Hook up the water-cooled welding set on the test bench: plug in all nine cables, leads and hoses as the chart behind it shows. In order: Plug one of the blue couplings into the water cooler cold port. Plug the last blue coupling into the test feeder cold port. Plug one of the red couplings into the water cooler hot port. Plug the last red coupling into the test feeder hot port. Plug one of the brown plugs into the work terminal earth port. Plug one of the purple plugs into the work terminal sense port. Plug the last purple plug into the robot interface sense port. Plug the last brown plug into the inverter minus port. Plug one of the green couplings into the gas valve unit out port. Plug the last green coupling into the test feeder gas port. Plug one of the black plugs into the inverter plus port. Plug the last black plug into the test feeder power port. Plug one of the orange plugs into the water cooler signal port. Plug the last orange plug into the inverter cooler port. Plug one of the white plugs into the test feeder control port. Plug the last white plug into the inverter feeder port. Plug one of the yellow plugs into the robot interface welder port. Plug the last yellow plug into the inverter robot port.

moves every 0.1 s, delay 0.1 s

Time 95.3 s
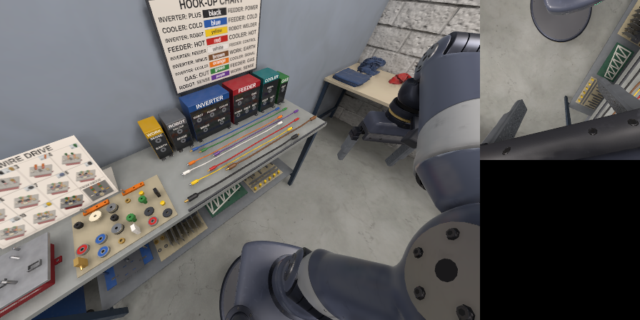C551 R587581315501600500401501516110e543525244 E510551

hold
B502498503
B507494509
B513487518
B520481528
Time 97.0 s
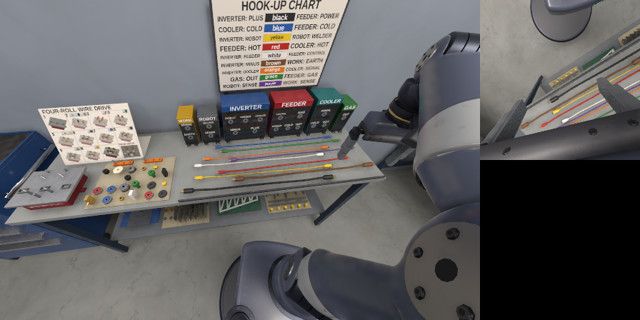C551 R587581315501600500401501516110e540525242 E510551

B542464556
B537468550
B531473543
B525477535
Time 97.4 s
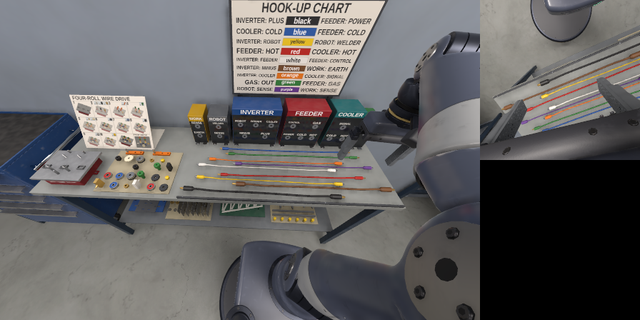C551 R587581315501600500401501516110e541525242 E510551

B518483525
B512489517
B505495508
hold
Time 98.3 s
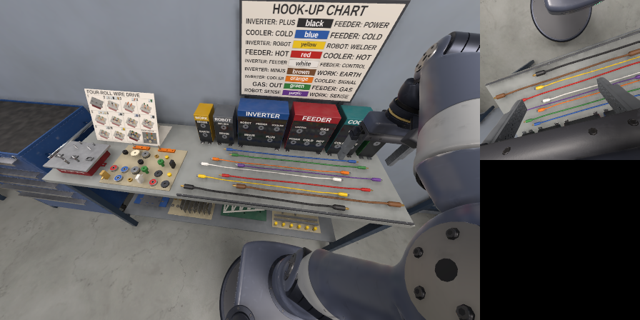C551 R587581315501600500401501516110e543525244 E510551

E460494
E438490
E432490
E449492
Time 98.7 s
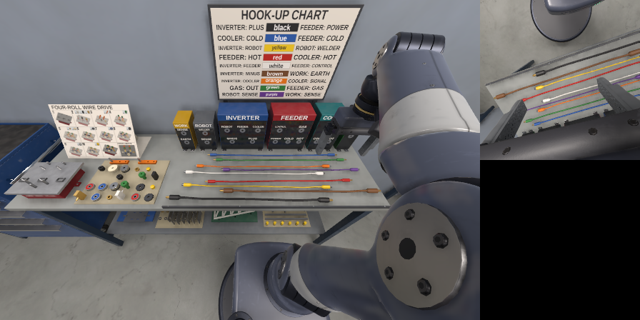C549 R571582327501600500400501499110e540526249 E500549

hold
hold
hold
hold
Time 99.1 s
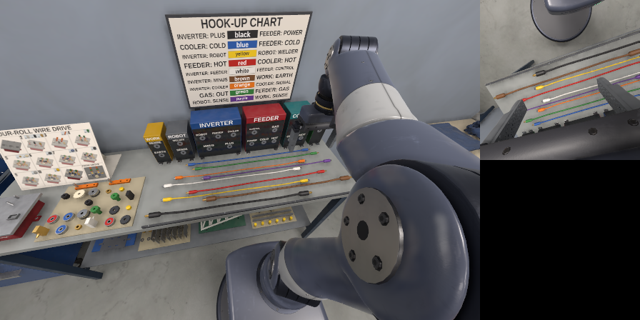C548 R557582335501600500401501485110e537526254 E492548

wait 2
R508514516502508499493
R515529531505515498485
R518536538506518498500
R518534538506518498488
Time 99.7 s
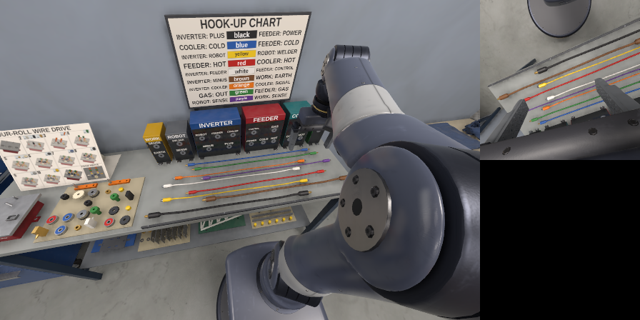C548 R560588342502600503400502496100e538526259 E492548

R518534537506518498500
R518534537506518498493
R518534536506518498500
R518533537506518498493
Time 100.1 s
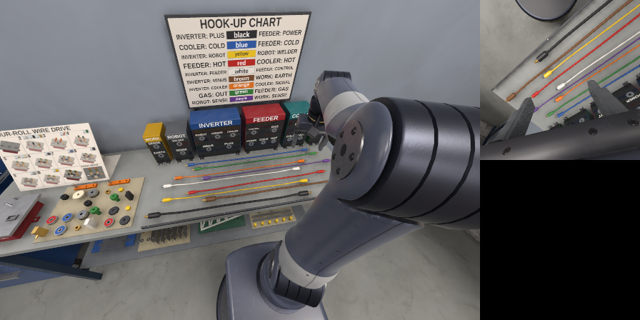C548 R568604358507599510403504524080e542526273 E492548

R519534537507518498500
R519534537507518498493
R519534537506519498500
R518533536506518498492
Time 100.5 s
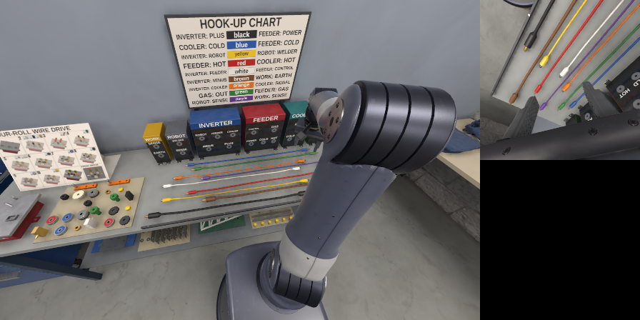C548 R575618374513598516413503549066e547530290 E492548

R518533537507518497500
R518533537507518497493
R518534536506518498500
R518533535506518498493
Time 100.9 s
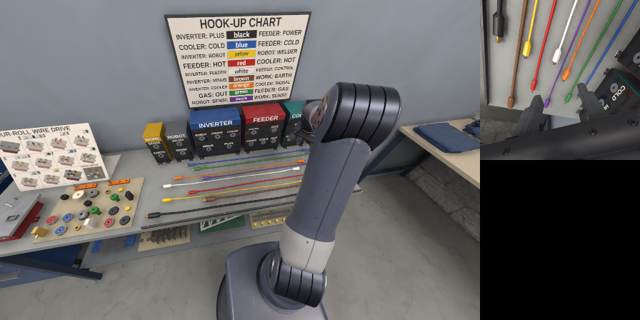C548 R583633390521596520430500571051e551538307 E492548

R518533535506518498500
R517531534507518498493
R514524526507518497500
R510517519506517497496
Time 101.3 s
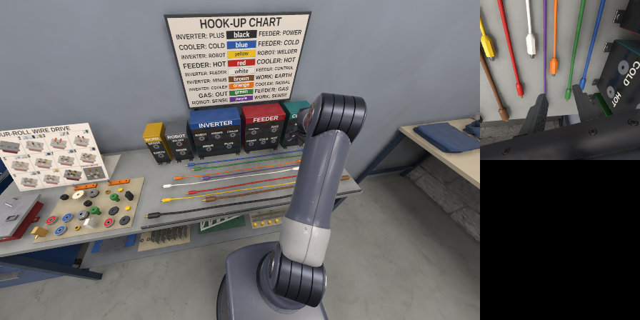C548 R591648406529593521452495587036e555550323 E492548

R511518522505514498500
R515525529504511499494
R518529535504511499500
R518527535504512498500
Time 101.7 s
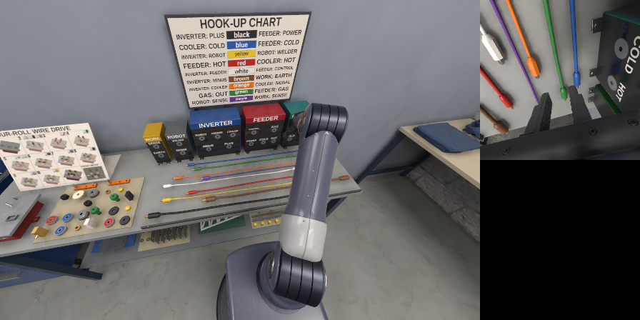C548 R596657417536591521472490595026e557562334 E492548

R512516522503508499500
hold
hold
hold
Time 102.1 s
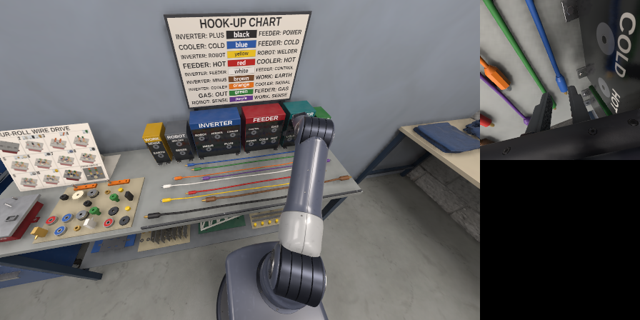C548 R601665426539590519483486598026e559575341 E492548

hold
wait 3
R500498499
hold
hold
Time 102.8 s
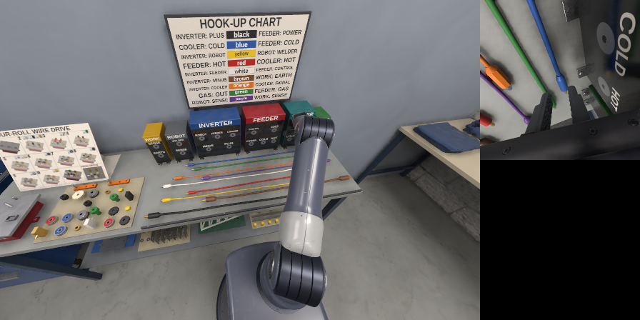C548 R601664426539590520482486597026e559575341 E492548

hold
R509508505
R517518510500499500500
R515523508
R507520504
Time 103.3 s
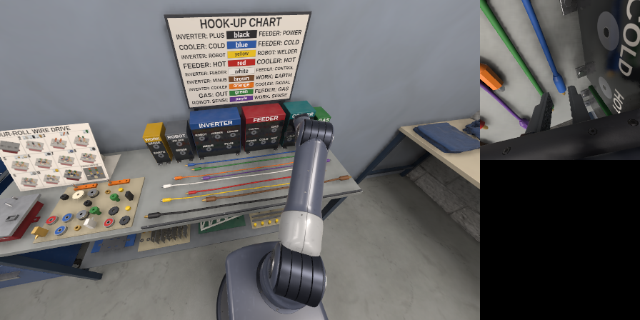C548 R605668429539590520482487597026e562580343 E492548

R502515500
R500511499
hold
hold
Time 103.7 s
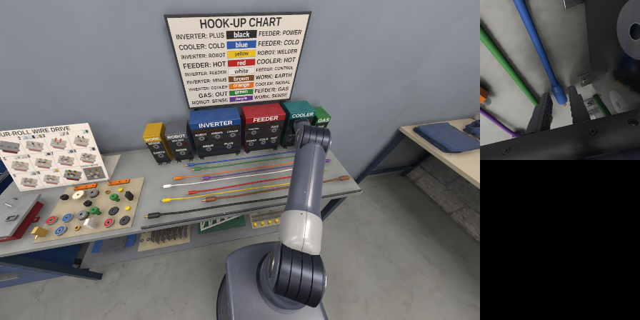C548 R606676430539590520482486597026e563586345 E492548

R500499499
R500499499500500500474
hold
hold
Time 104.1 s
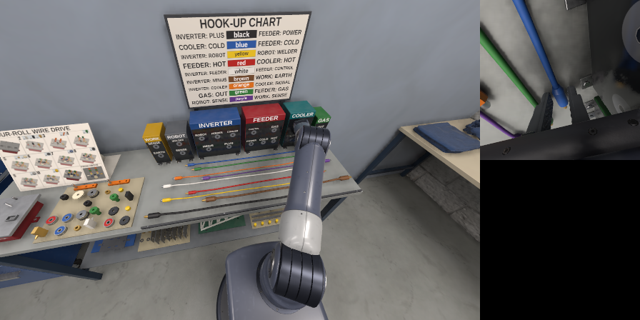C548 R606676430539590520482486597020e563586345 E492548

hold
hold
hold
R499484496
R499470492501499499500
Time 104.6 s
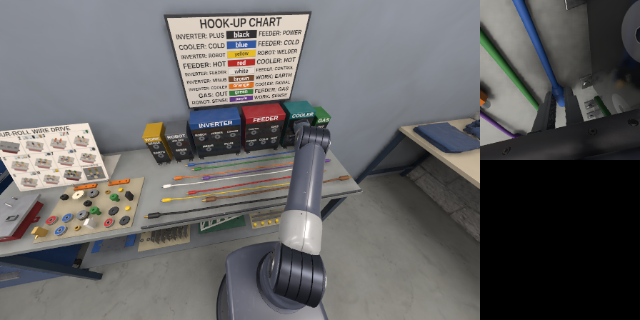C548 R606676430539590520482486597015e563586345 E492548

R498472492500493499500
R498486493499486499500
R498493493499482499500
R498492492499481499500
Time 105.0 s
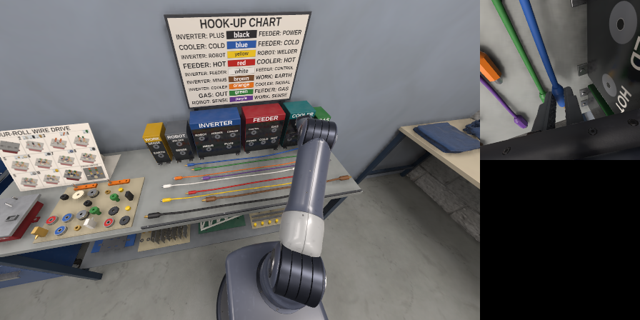C548 R606667427538589524471487595015e562576341 E492548

R497491491499482499500
R497491489499482499500
R496491489499482499500
R496492490499482499500
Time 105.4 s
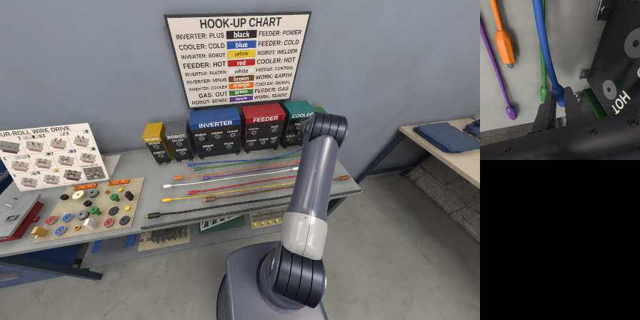C548 R605664424532589532445489583015e564568336 E492548

R495492491499482499500
R495492491499482498500
R494492491499482498500
R492493491499482499500
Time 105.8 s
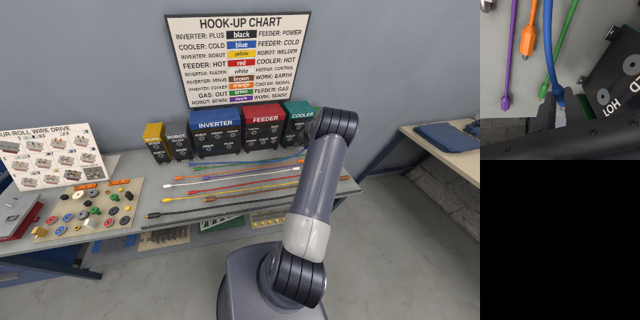C548 R603660420524589539425492565015e564562331 E492548

R489493492499481499500
R487494493499481499500
R486495496499482499500
R486496498499482499500
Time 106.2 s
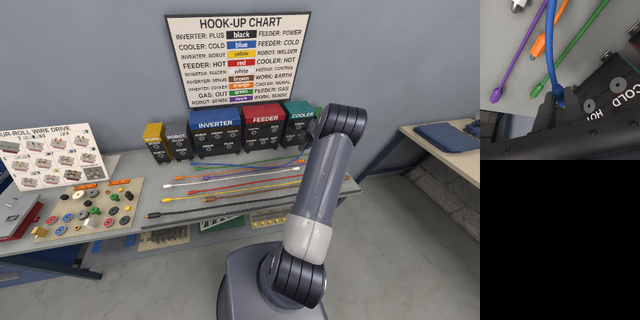C548 R598658417514589543410494542015e565558327 E492548

R486498499499481498500
R486501500499481498500
R486503501498481499500
R487505503498482499500
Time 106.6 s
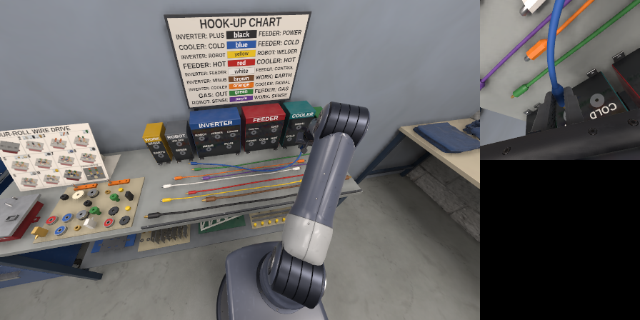C548 R592658417505590544401497516015e564557327 E492548

R489506504499482499500
R490506506500482499500
R491505510500487499500
R492503514499492499500
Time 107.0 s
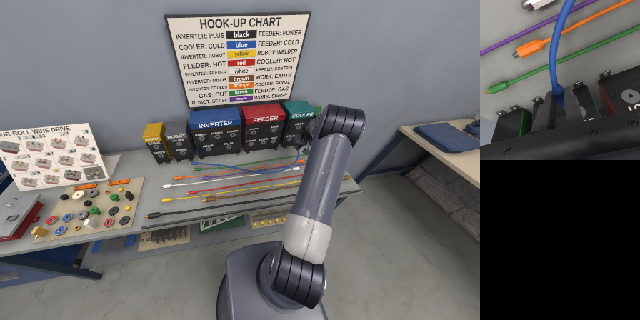C548 R587660419495591542401499489015e565560329 E492548

R495502510
hold
hold
hold
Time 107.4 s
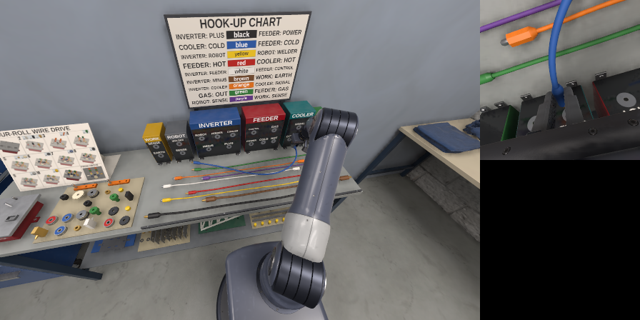C548 R585662423493591541402500482015e565563332 E492548

hold
hold
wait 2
R498499505
R496499511
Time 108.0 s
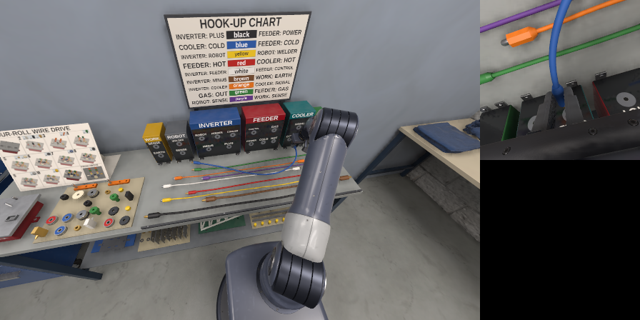C548 R585662423493591541402500482015e565563332 E492548

R495500513500499500500
R497499513
R498499512
R498499511
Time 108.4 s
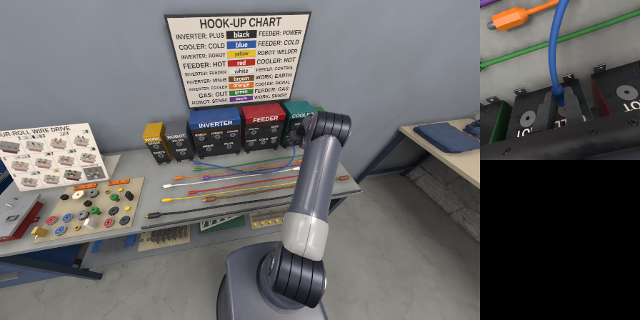C548 R583662429492591541402500482015e564567335 E492548

R497499511
R497497512
R497498513
R498498512
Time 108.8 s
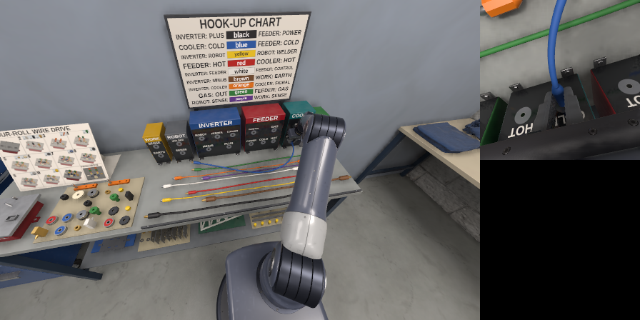C548 R582662433492592539402500482015e564571338 E492548

R498498512503500500500
hold
hold
hold
R500498503
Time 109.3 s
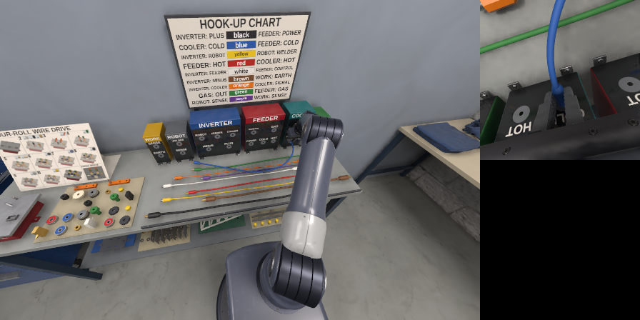C548 R582662435492592539402500481015e564573340 E492548

R501499498
hold
R500499498
hold
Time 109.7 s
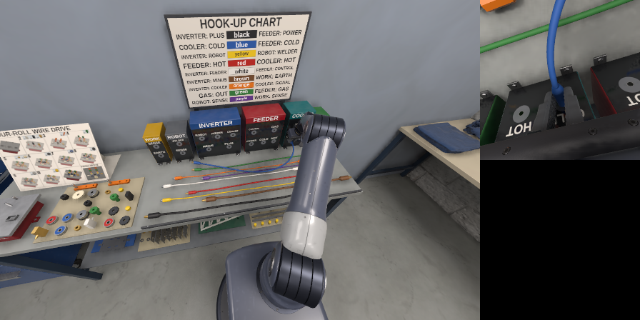C548 R582662434492591541402500482015e564572338 E492548

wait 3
R501498497
hold
hold
R501498497500500500510
R501498497500500500509
R501498497
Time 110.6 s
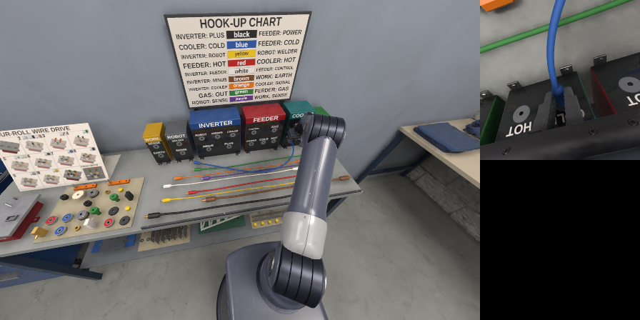C548 R583662434492591541402500482018e564571338 E492548

hold
R499491492500500500503
R496474478
R485470468500497500500
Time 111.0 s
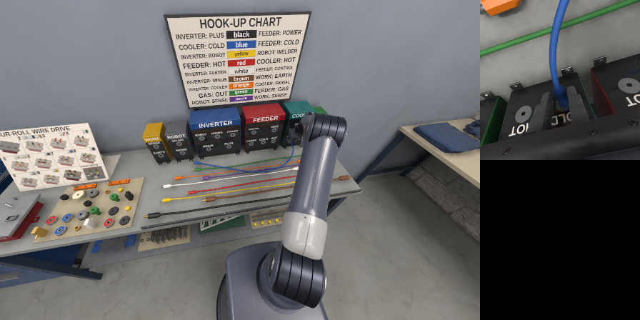C548 R583661432492591541402500482027e564569336 E492548

R469483466500491499500
R455497471500489499500
R449501477500491500500
R451501484501490500500
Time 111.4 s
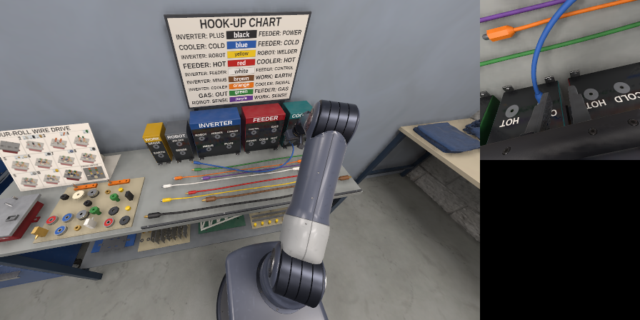C548 R571653419489591541404501472027e558555327 E492548

R456501489501486499500
R456500492501484499500
R450500493501484499500
R445500493501485499500
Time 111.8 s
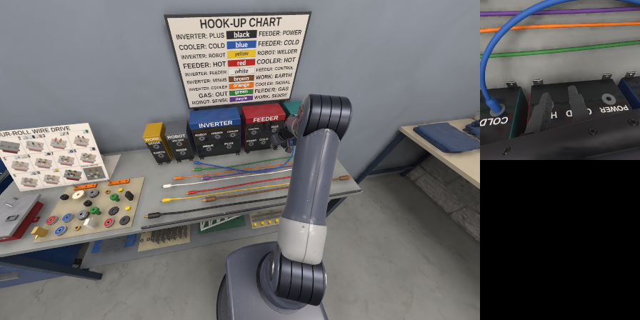C548 R550654414483590540411503454027e550550324 E492548

R443500493501487500500
R444500492500487500500
R444500492500486499500
R444500493501486499500
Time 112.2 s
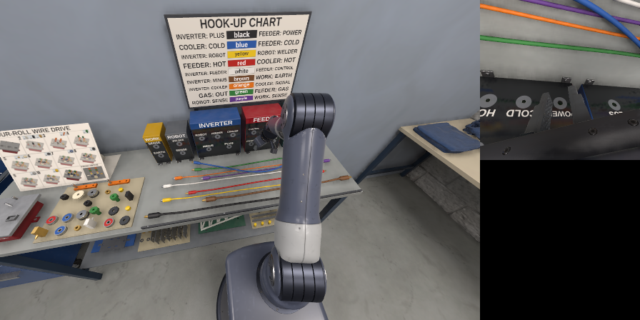C548 R526654411476590536423504437027e540549324 E492548

R444500492501487500500
R445500492501487500500
R445500492501486500500
R445501492501486500500
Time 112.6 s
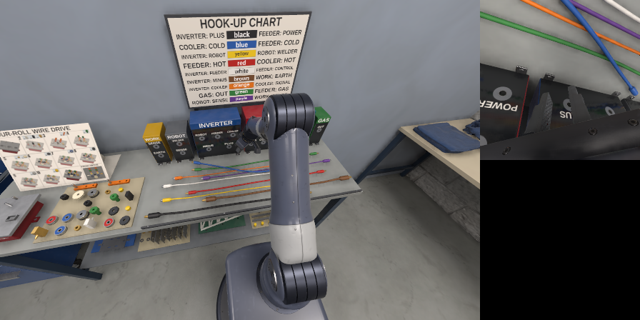C548 R501655408470590532437506422027e530550324 E492548

R445501492501487500500
R448500493501486499500
R453500493501485499500
R456502493501485500500
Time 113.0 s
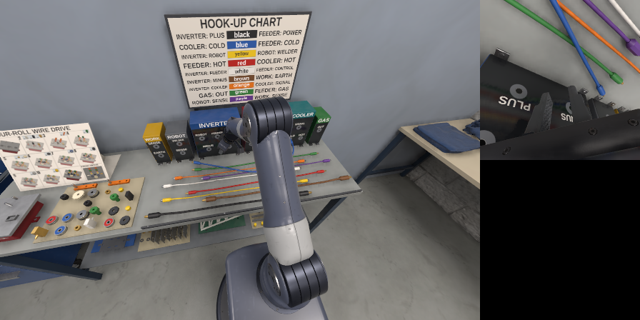C548 R477655405465590526455508411027e519553325 E492548

R455504493501488500500
R454511492501490500500
R454521491501490500500
R466521493501492500500
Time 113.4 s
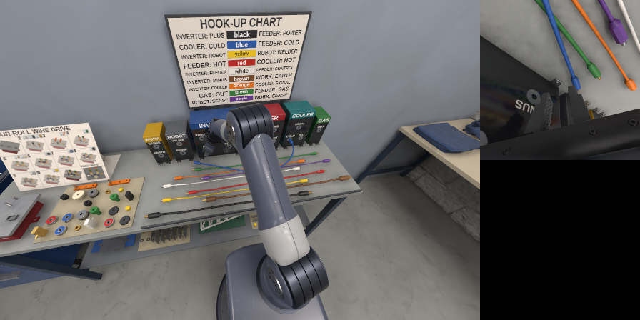C548 R457658402462590520473510404027e510559327 E492548

R485510496
hold
R502498499
hold
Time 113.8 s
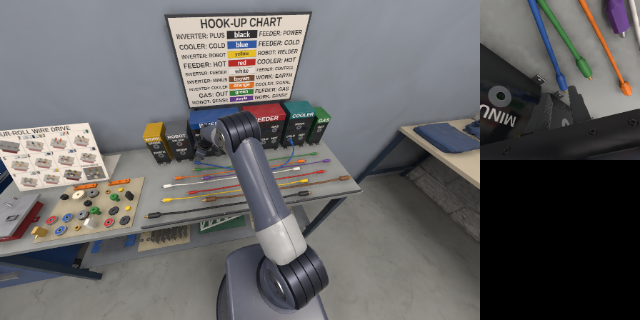C548 R448664400461590518480511403027e504564328 E492548

hold
hold
R502498501
hold
hold
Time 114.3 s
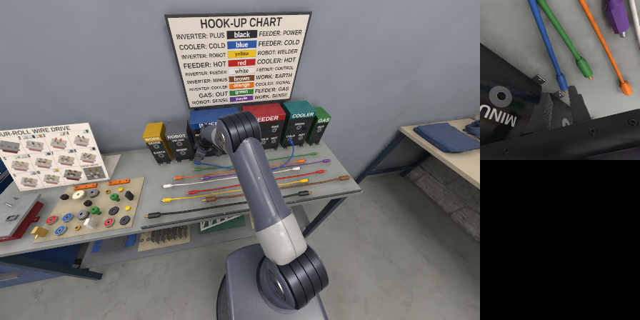C548 R448664400461590518480511403027e504564328 E492548

hold
R492510501500501500500
R484520504500502500500
R487524503
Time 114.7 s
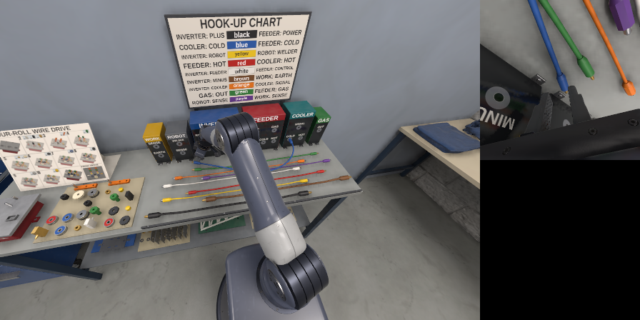C548 R445667401461590518479510403027e503565329 E492548

R495521501
R499516499
R501510499
R501505499
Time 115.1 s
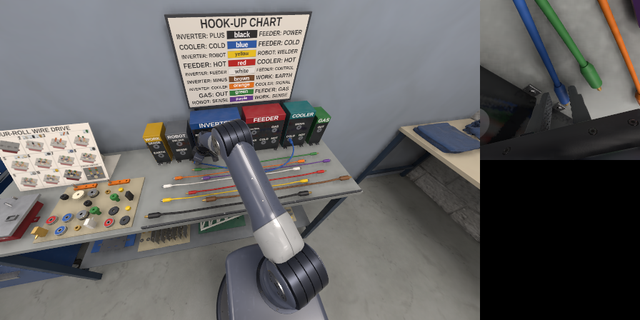C548 R443675402461590518478510403027e500572332 E492548

hold
hold
R501498499500500500473
hold
hold
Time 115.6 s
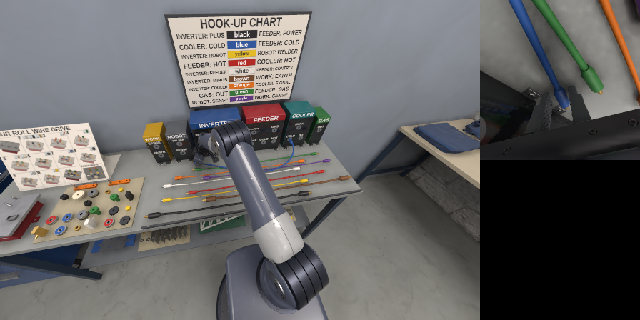C548 R443676402461590518478510403026e500573332 E492548

hold
hold
hold
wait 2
R504482498
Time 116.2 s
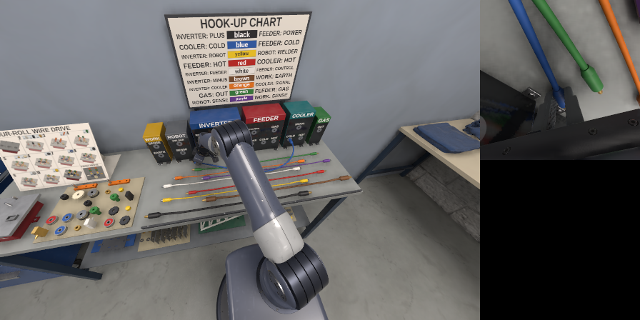C548 R443676402461590518478510403016e500573332 E492548

R508466497500501501500
R517461494500506501500
R525464492499511501500
R532461489499514501500
